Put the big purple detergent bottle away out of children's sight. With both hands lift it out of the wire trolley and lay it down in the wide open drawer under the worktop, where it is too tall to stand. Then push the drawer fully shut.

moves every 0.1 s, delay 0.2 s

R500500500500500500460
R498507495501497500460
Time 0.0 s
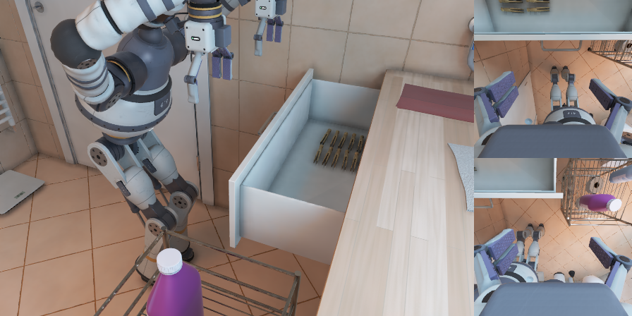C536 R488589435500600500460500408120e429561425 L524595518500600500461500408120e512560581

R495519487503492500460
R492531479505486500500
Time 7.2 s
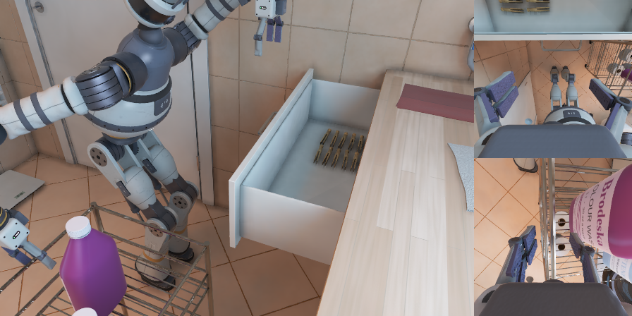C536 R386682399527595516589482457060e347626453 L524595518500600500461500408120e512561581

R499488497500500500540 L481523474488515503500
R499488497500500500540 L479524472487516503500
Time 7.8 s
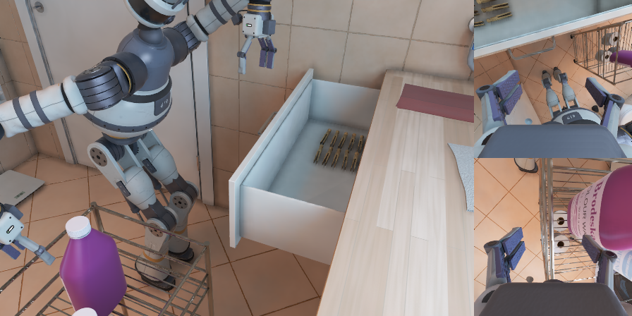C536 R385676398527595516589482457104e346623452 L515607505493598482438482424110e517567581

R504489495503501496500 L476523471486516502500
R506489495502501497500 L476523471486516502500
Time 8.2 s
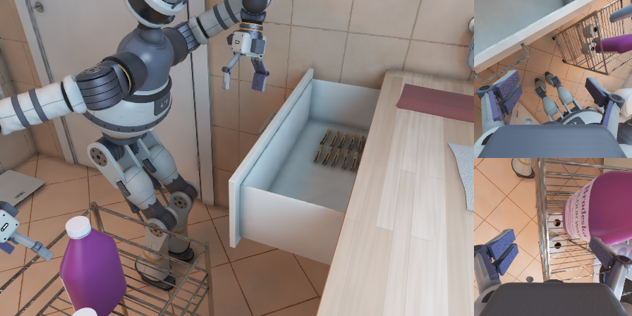C536 R386671396532593519587479455120e347619450 L506617494485593468424468444110e521574579

R509491494504500497500 L475523471485515502500e510527487
R511492493504500497500 L473523471484515501500e509528487
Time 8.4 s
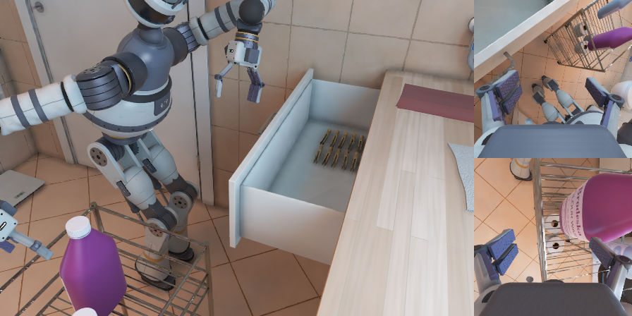C536 R387669395534592520587478455120e347619448 L501622488480590462419463455110e523578576

R513492493503500497500 L473523471484515501500
R514493492503500498500 L472523471484514501500
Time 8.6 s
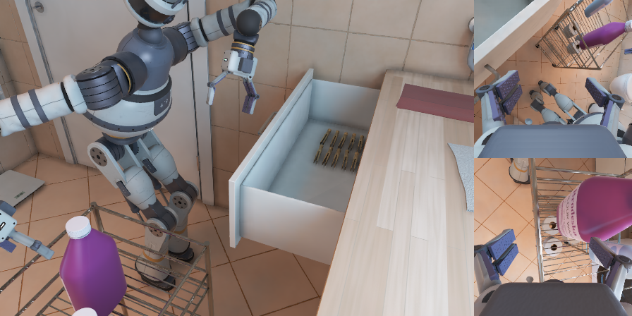C536 R389668394535591522586478454120e348618446 L496626482475586455415458468110e525583574

R516493492503500498500 L472522471484514501500
R517494491504500498500 L471522471483513500500
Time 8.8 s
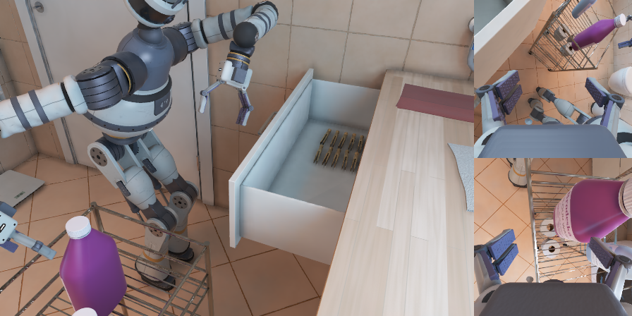C536 R391666393537590524586477454120e350618443 L491631477470581450412456481110e526588571

R519494491504500498500 L470522470482512500500e501532481
R520495490504499499500 L469521470482511500500e499535479
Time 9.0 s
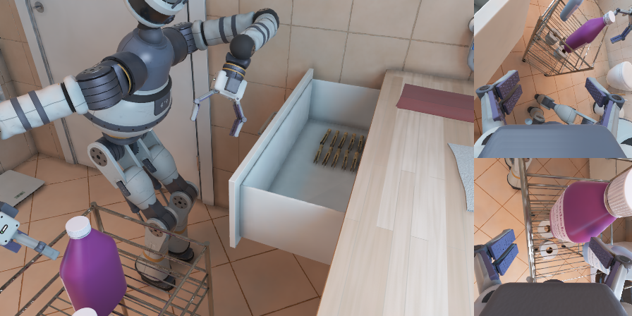C536 R394665391538589526585477453120e352617440 L486635471464575445412454494110e527593567

R520496490504499499500 L468521470481511500500
R519497491505499499500 L468521470481510499500
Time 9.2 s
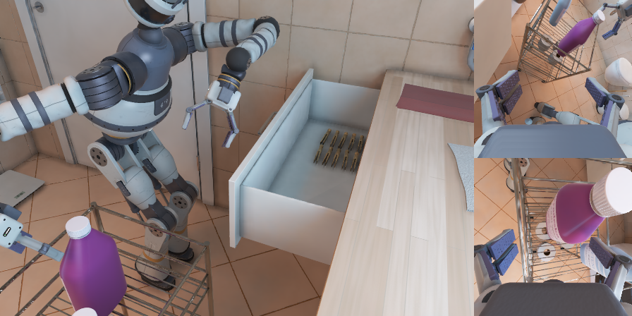C536 R398663390539587529585477453120e354617437 L480639465460569440411454507110e527598563

R517498491505499500500 L467520471480509499500
R516499492505498501500 L466519471480508499500e488533477
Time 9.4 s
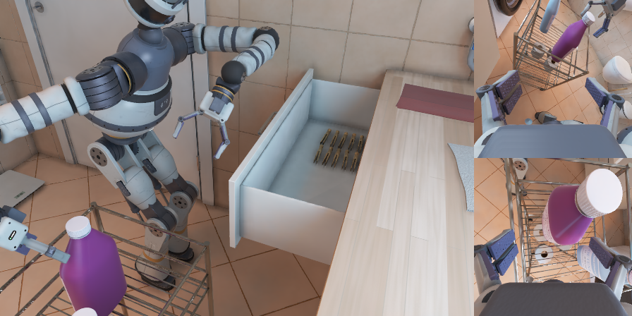C536 R402663388539586532585478453120e357616433 L474643459455562435412456519110e527605558

R514500492505498501500 L466519471480506498500e485536476
R512501493506498501500 L465519471479504498500e481541477
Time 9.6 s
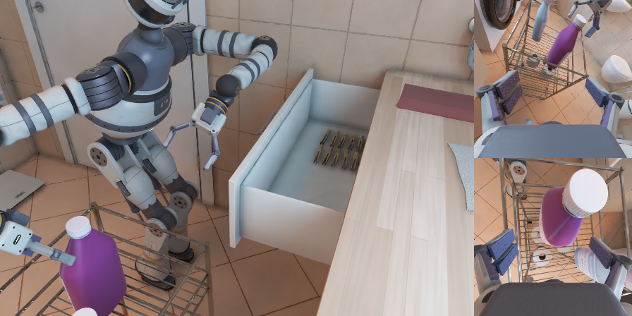C536 R406662386539585535586480453120e360616429 L468647453451554431413460530110e525611554

R509502493506498502500 L464518471479503498500e476551479
R507503493506498503500 L463516471479501497500e468562483
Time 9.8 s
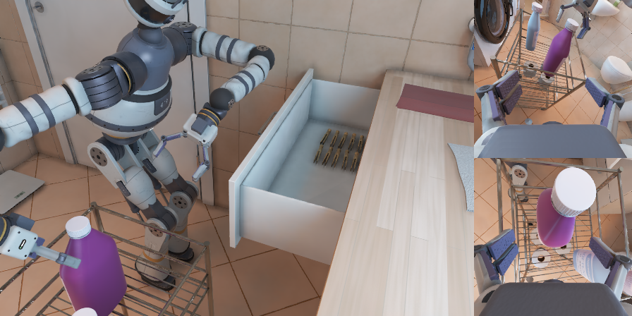C536 R408662384538584539587482453120e363615425 L461651447448545427415465539110e522618549

R505505494506498504500 L463515472479499496500e459568487
R502507496507498504500 L463513473479497496500e451568491
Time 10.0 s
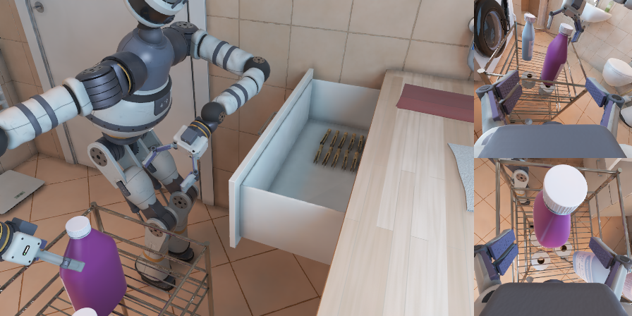C536 R410662383537582543587485454120e367614422 L454654442447535423415473546110e518626544

R500507496507497504500 L465512475480496496500
R498507497506497505500 L468510478483494496500
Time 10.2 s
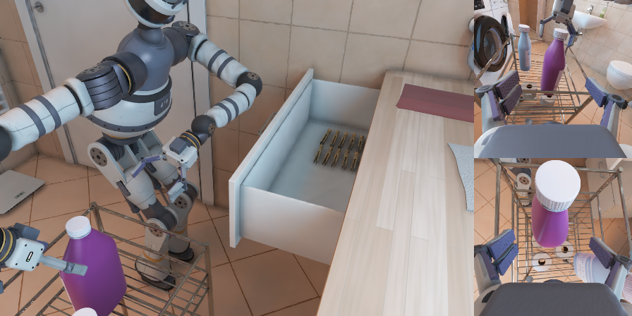C536 R411663382534581547588490454120e371613419 L447657436447526419415482549110e511638541

R497506498505498504500 L474507483486494496500
R497504499503499503500 L484505490492495497500
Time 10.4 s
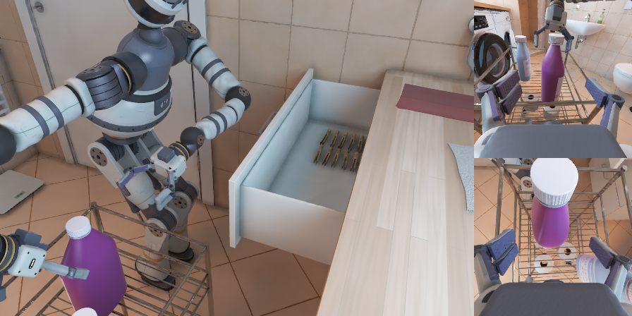C536 R412665381531580552589494456120e375612416 L440660431450516415414491550110e501650539

L493503496
hold
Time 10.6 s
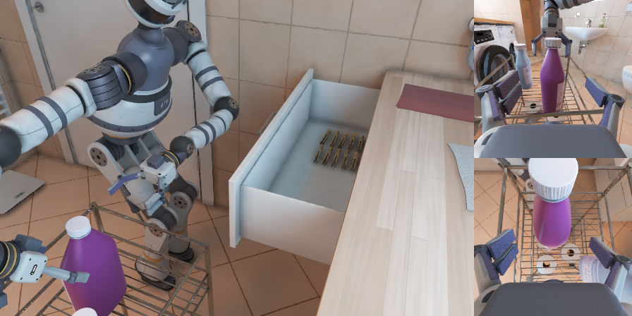C536 R411666381528579555590498457120e379612414 L435661427453509412412498547110e492658538

L500501500500500500500
hold
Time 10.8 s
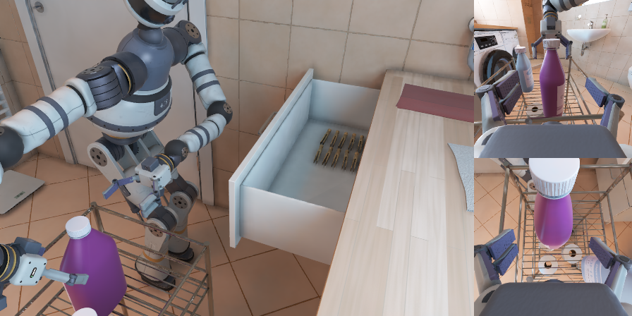C536 R411666380527578556590500457120e380612413 L433662426455507411411500545110e488660539

hold
hold
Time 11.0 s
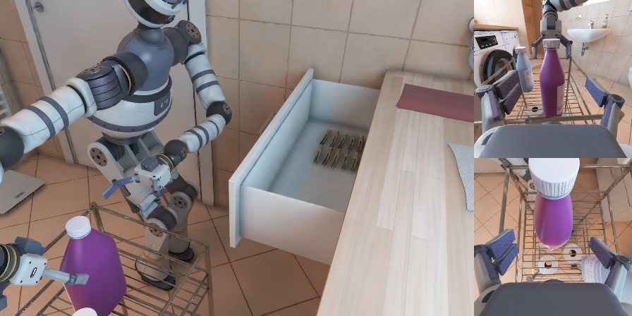C536 R411666380527578556590500457120e380612413 L433662426455507411411500545110e488660539

R504512508
R509524515
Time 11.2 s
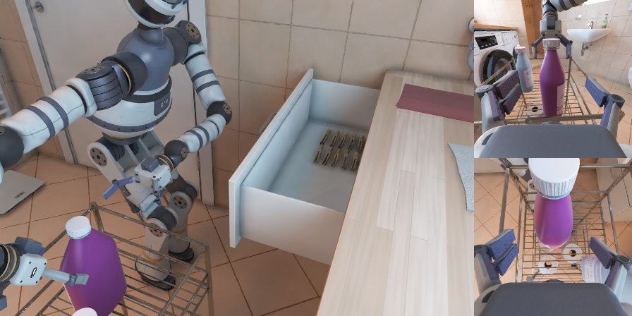C536 R411666380527578556590500457120e380612413 L433662426455507411411500545110e488660539

R512533521
R512534522
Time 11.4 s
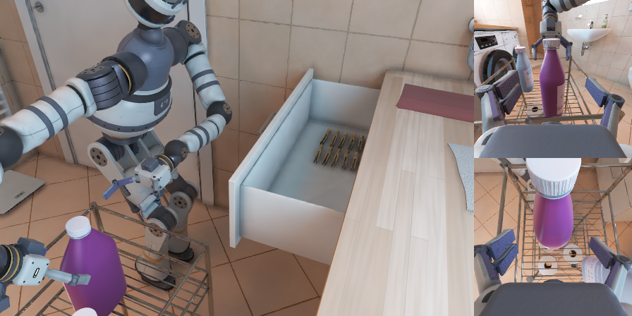C536 R412669382526578556590500457120e380612414 L433662426455507411411500545110e488660539

R510530521
R508523517
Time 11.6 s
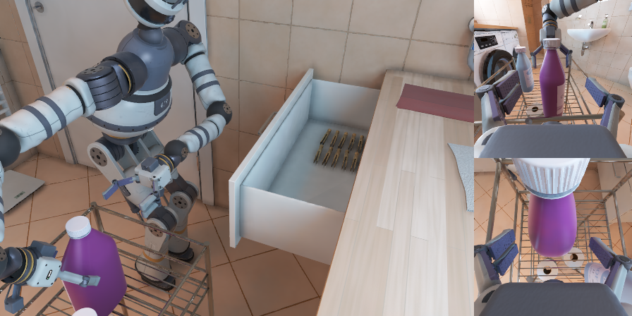C536 R414676386526578556590500457120e377613415 L433662426455507411411500545110e488660539

R505514510
hold
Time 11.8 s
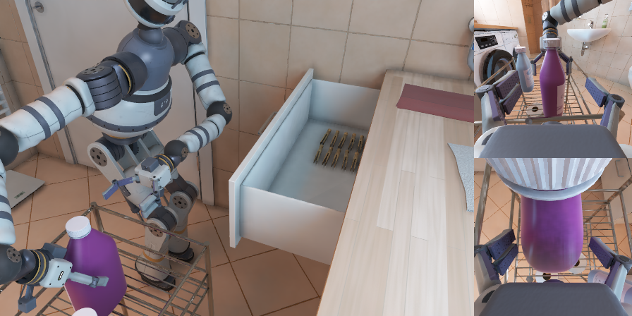C536 R416681390526578556590500457120e376613416 L433662426455507411411500545110e488660539

hold
R499500500500501500460
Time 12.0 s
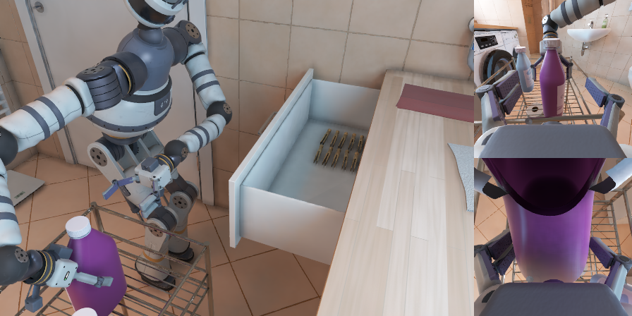C536 R417684392526578556590500457120e375614416 L433662426455507411411500545110e488660539

R500500500500501500460
R500500500500500500460
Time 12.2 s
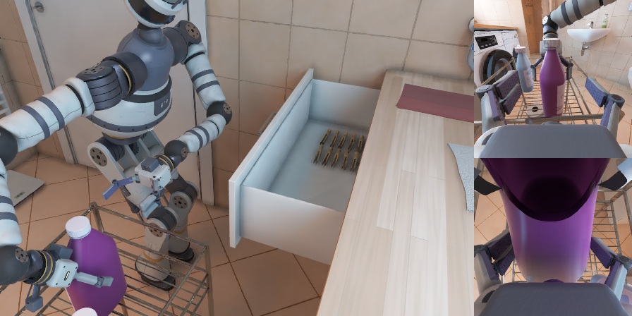C536 R417684392527578556590500457120e375614417 L433662426455507411411500545110e488660539

R500500500500500500460
R500500500500500500460
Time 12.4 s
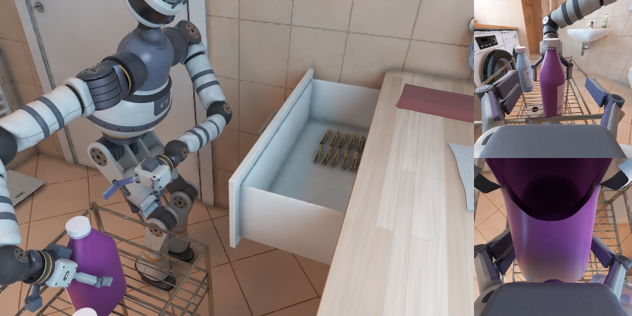C536 R417684392527578556590500456112e374614417 L433662426455507411411500545110e488660539

R500500500500500500490
R500500499500500500490
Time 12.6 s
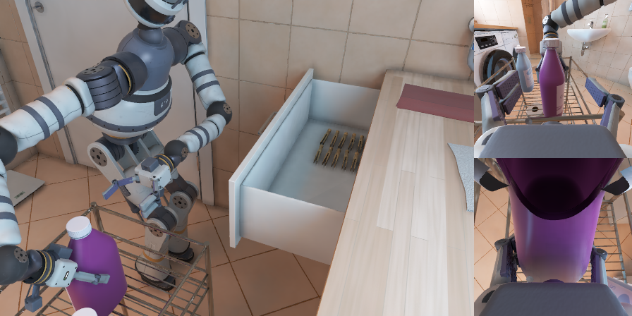C536 R417684392527578556590500457084e375614417 L433662426455507411411500545110e488660539

R500500499500500500490
R501501500500500500490
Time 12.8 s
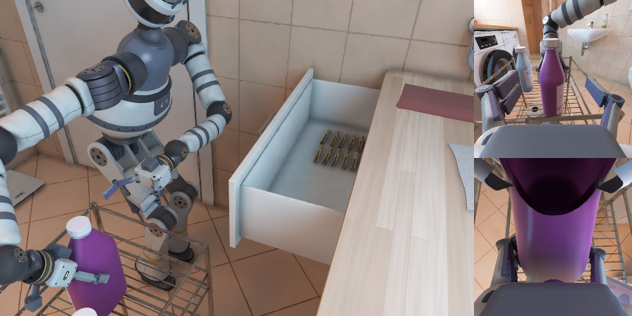C536 R417684392527578556590500457082e374614417 L433662426455507411411500545110e488660539

R501501500500500500490
hold
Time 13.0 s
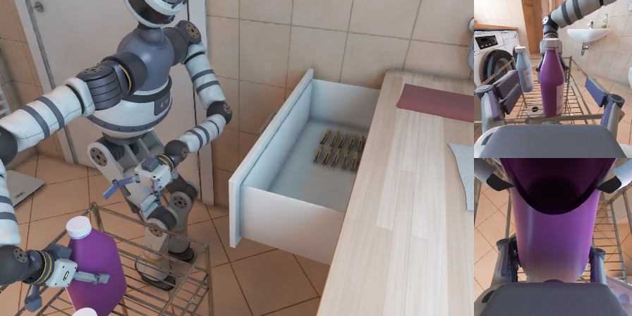C536 R417684392527578556590500457082e375614417 L433662426455507411411500545110e488660539

hold
R500501500
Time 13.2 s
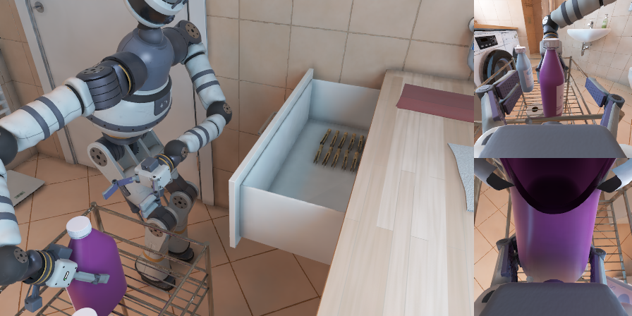C536 R417684392527578556590500457082e375614417 L433662426455507411411500545110e488660539

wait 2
R506502511499501500500
R511504522499502500500
R514504530500503500500
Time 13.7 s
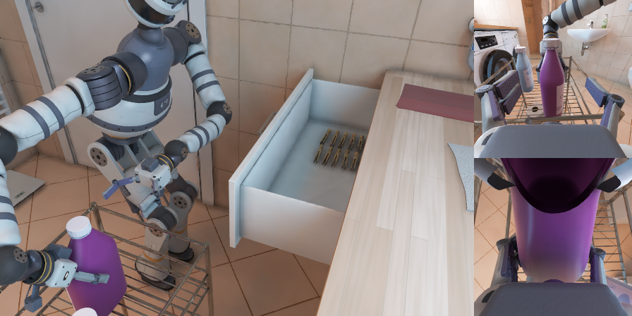C536 R417684392527578556590500457082e375614417 L433662426455507411411500545110e488660539

R514504532501503500500
R514504532501503500500e484504515 L500500499
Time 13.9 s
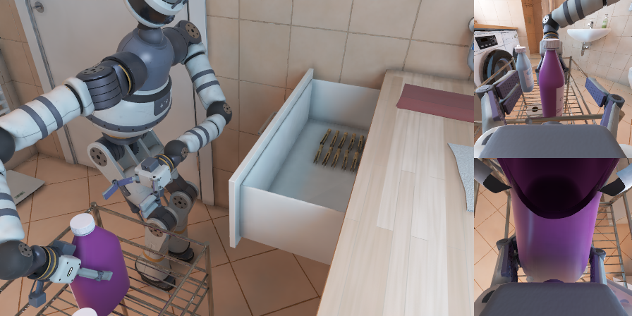C536 R418684396527579555590500456082e372614419 L433662426455507411411500545110e488660539

R513503530500502500500
R509503521
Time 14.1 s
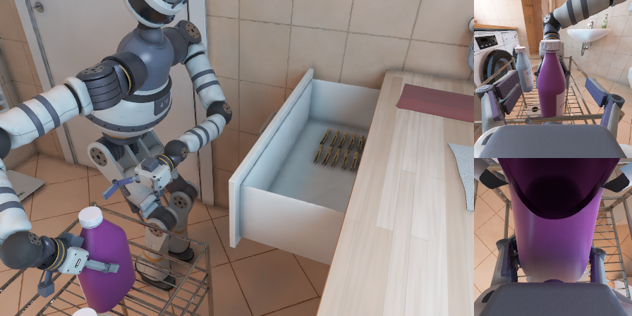C536 R421684401529579555589500454082e368614421 L433662426455507411411500545110e488660539

hold
hold
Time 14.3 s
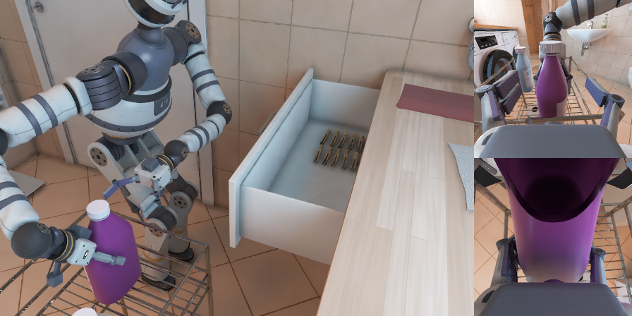C536 R424684407530579554588500452082e365615424 L433662426455507411411500545110e488660538

R500503501500501500500
hold
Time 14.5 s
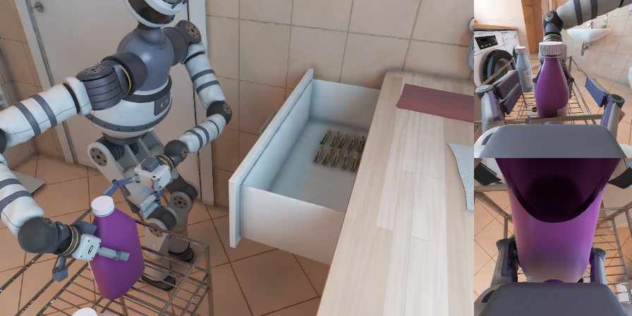C536 R424684409530579554588500452082e365615424 L433662426455507411411500545110e488660538

hold
L497502491e490501495
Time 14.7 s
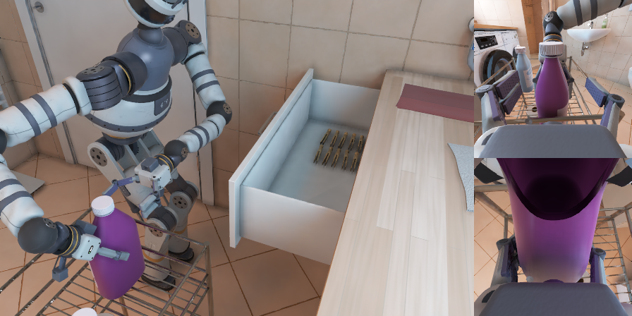C536 R424684409530578554588500452082e365615424 L433662426455507411411500545110e488660538

L493504483500499500500e482500488
L490503479
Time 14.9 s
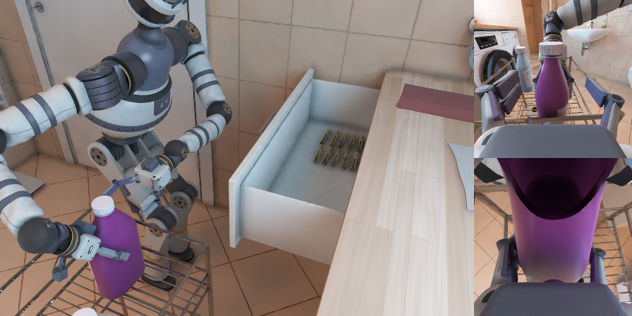C536 R424684409530578554588500452082e364615424 L433662426455507411411500545110e488660538

L491503482
L495501488
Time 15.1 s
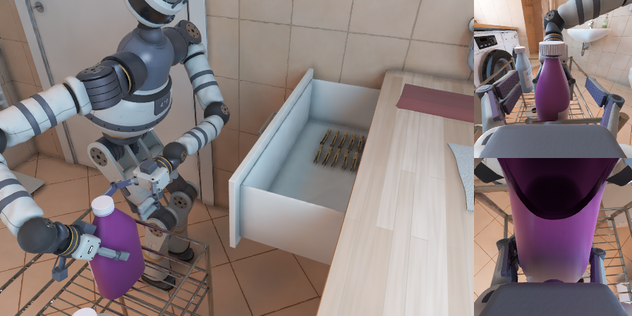C536 R424684409530578554587500452082e364615424 L432662423455507411411500545110e485660536

hold
hold
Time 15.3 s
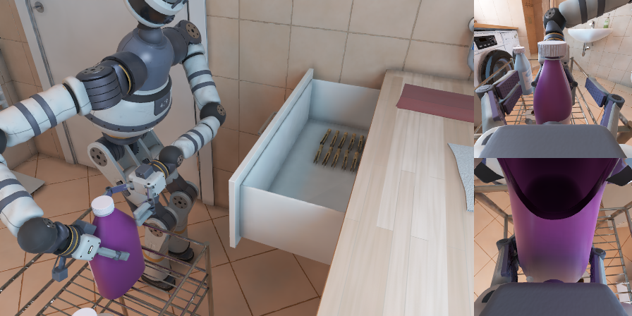C536 R424684409530578554587500452082e364615424 L430663420455507411411500545110e482659533

L500500500500499500460
L500500500500499500460
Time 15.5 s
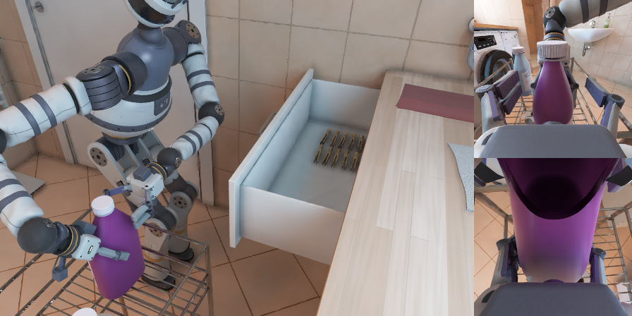C536 R424684409530578554587500452082e364615424 L429663418455507411411500545110e481658532

L500500500500500500460
hold
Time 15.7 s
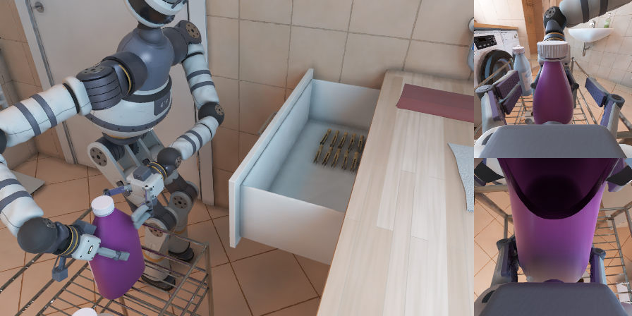C536 R424684409530578554587500452082e364615424 L429663418456507411410500544110e481658532

hold
L500501500500500500460
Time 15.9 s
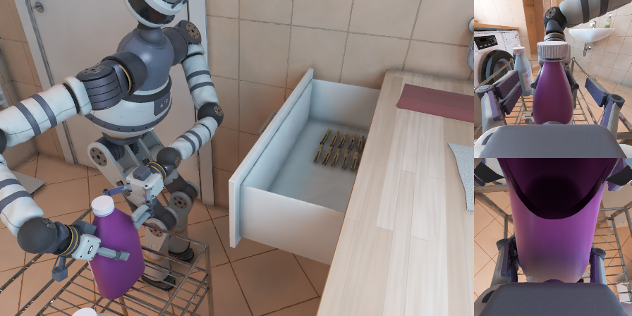C536 R424684409530578554587500452082e364615424 L429663418456507410410500544109e481658532

L500500500500500500460
L500500500500500500460
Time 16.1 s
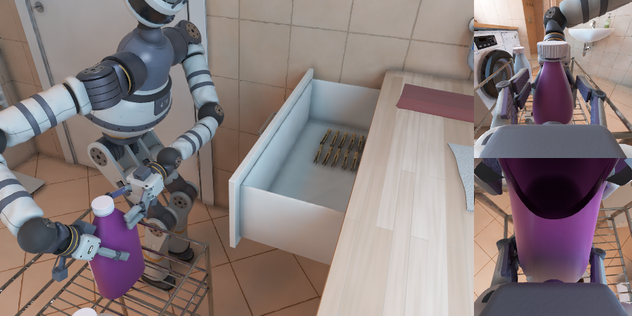C536 R424684409530578554587500452082e364615424 L429663418456507411410500544071e481658532

L500500499500500500460
L500500499500500500460
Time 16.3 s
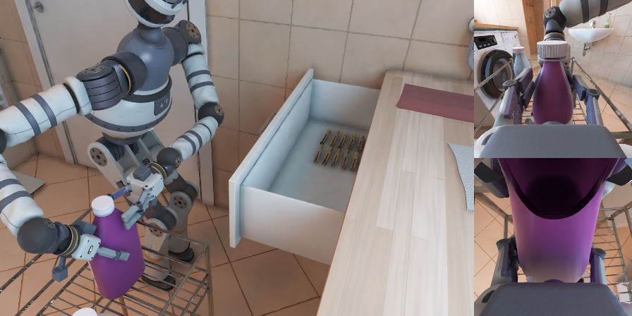C536 R424684409530578554587500452082e364615424 L429663418456507411410500544070e481658532

L498501500501500500490
L498501500501500500490
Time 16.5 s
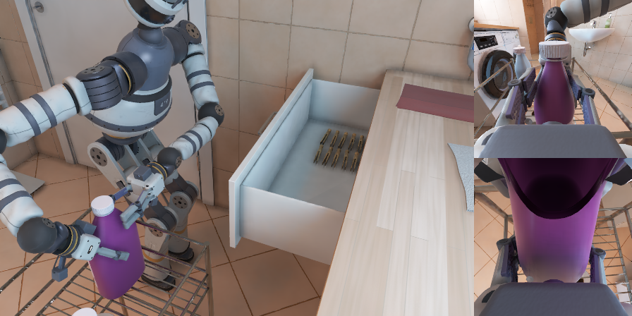C536 R424684409530578554587500452081e364615425 L430663418456507410410501544060e481658532

L498501500500500500490
hold
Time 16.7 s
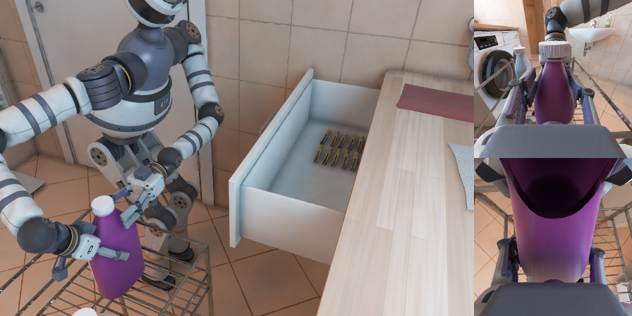C536 R424684409530578554588500452081e364615424 L430663418456507410410501544059e481658532

hold
L498501499501501501500
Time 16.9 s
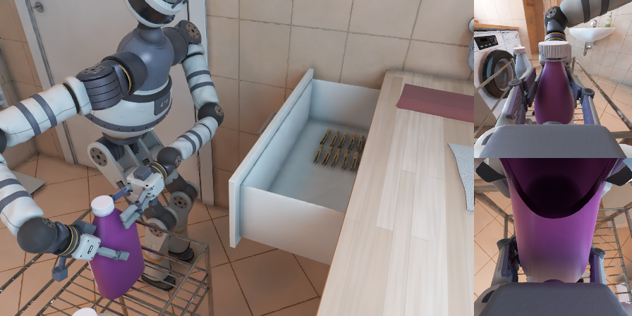C536 R424684409530578554588500452081e364615424 L430663418456507410410501544059e481659532

hold
hold
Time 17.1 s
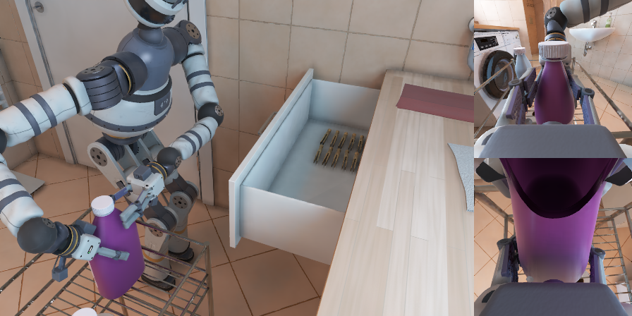C536 R424684409530578554588500452081e364615424 L430663418457507410410501544059e481659532

hold
R506490496499500500500 L505489496500500501500
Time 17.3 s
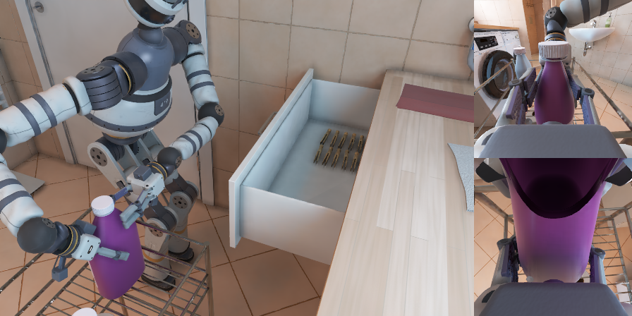C536 R424684409530578554587500452081e364615424 L430663418456507410410501544059e481658532

R512477491 L512477492499500500500
R519464487497500499500 L518464489497500500500
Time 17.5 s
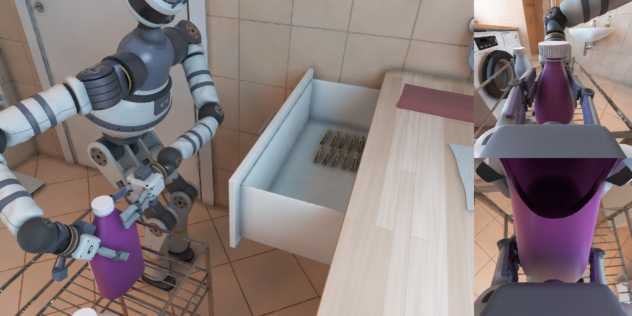C536 R424684409530578554587500452081e364615424 L430663418456507410410501544059e481658532

R521460487495500498500 L520461490495500500500
R523458487493500497500 L522459491494501499500
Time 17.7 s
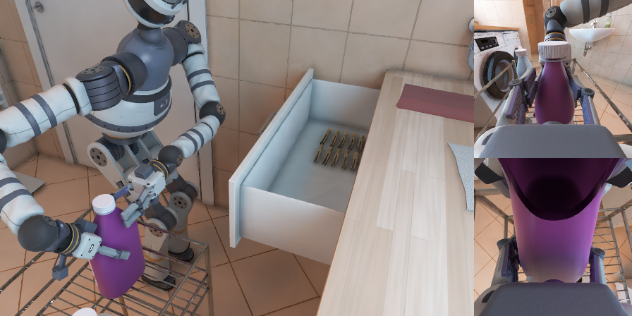C536 R426680408529579554587501452081e365614424 L432659417456507410410502544059e483656531

R525458488491501497500 L524461493493501499500
R527459489489501497500 L525462495493500498500
